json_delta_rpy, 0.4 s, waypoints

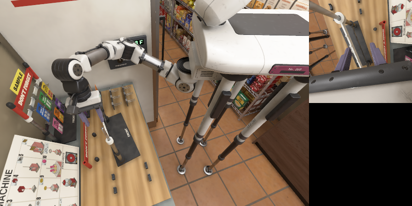R 637 305 1194, -9 20 -97, 92 40 -1, 46. Base. Camera 371 592 1683, 5 -62 -78, -100 -6 -1

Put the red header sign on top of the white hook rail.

{"arm": {"position": {"x": 88.3, "y": -36.8, "z": -14.9}, "rotation": {"roll": 2.1, "pitch": 4.7, "yaw": -4.9}}, "base": {"forward": -0.1, "left": 0.0, "turn_left": 0.0}}
